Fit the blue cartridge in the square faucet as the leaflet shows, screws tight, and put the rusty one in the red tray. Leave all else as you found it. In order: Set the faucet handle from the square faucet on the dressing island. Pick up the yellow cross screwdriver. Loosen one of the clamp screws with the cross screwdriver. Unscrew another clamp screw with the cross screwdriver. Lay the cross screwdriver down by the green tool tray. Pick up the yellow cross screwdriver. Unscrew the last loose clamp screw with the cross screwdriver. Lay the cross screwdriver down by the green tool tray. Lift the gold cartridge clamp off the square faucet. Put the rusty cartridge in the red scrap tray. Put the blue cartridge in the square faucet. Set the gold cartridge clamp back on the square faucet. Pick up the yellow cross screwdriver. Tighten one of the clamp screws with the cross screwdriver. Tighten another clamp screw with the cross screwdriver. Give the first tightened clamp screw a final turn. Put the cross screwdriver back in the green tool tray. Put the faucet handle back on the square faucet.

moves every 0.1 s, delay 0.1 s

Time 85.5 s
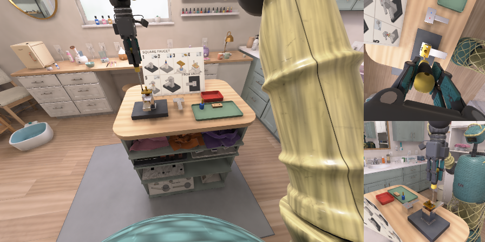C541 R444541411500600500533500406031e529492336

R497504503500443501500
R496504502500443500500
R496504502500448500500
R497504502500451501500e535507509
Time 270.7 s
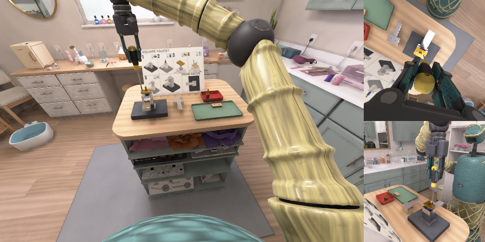C541 R444540410500600501407500463031e537521357

R498505503499527500500
R497505504499541500500
R497505504499550499500
R497505503500553499500
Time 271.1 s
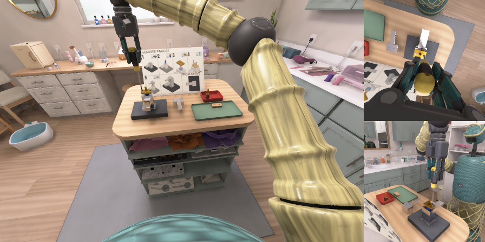C541 R444540411500600500400500508031e537519356

R498505503500554499500
R498505504500554500500
R498505505500554500500
R498505504500554499500
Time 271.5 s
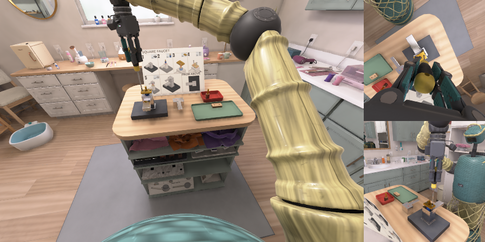C541 R444540411499600500436500576031e537514353

R498505504500554499500
R499505504500554499500
R499505504500554499500
R499505503500554499500
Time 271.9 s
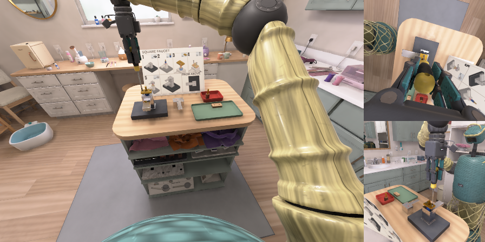C541 R444540412499600499509501600031e537509350

R499505503500554498500
R499505503500554498500
R499505502500554498500
R500505502500555498500
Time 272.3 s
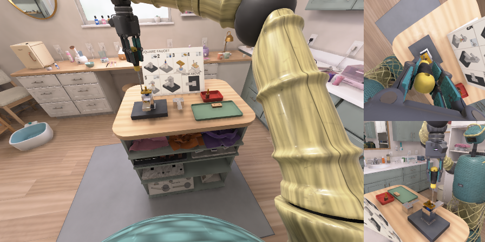C541 R444540412499600500577501563031e535503346

R500505502500556498500
R500505502499556498500
R499505502499557498500
R499505501500556498500
